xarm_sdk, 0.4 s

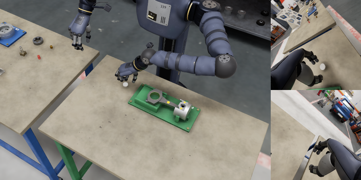R 474 -182 243, 0 0 -100, 100 5 0, 42, tips 15 19 124, 24 75 125, 6 75 125, -10 40 66, -21 39 60. L 413 10 58, 0 1 -100, -30 95 1, 42, tips 15 -19 125, 24 -76 125, 6 -76 126, -10 -40 66, -21 -39 59. Camera 1150 518 1089, -53 -33 -78, -54 84 0
right.set_servo_cartesian([474.0, -182.2, 242.6, -180.0, 0.3, 92.9])
right.set_gripper_position(368)
right.move_thumb(14.7, 18.8, 124.2)
right.move_index(24.0, 75.4, 125.3)
right.move_middle(6.4, 75.4, 125.3)
right.move_ring(-10.2, 40.4, 66.1)
right.move_little(-21.4, 38.8, 59.6)
left.set_servo_cartesian([413.3, 10.2, 58.4, 179.6, -0.1, -162.5])
left.set_gripper_position(371)
left.move_thumb(14.6, -18.6, 124.6)
left.move_index(23.6, -75.5, 125.3)
left.move_middle(6.4, -75.5, 125.5)
left.move_ring(-9.7, -40.4, 66.3)
left.move_little(-21.5, -38.8, 59.2)

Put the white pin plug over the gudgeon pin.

right.set_servo_cartesian([473.8, -181.8, 243.1, -180.0, 0.3, 92.9])
right.set_gripper_position(369)
right.move_thumb(14.8, 19.2, 124.1)
right.move_index(24.0, 75.8, 125.2)
right.move_middle(6.5, 75.3, 125.3)
right.move_ring(-10.2, 40.5, 66.2)
right.move_little(-21.1, 38.8, 59.6)
left.set_servo_cartesian([412.3, -5.2, 50.7, 180.3, 0.1, -165.2])
left.set_gripper_position(373)
left.move_thumb(14.7, -18.5, 124.6)
left.move_index(23.6, -75.7, 125.2)
left.move_middle(6.4, -75.6, 125.5)
left.move_ring(-9.7, -40.5, 66.4)
left.move_little(-21.3, -38.8, 59.2)
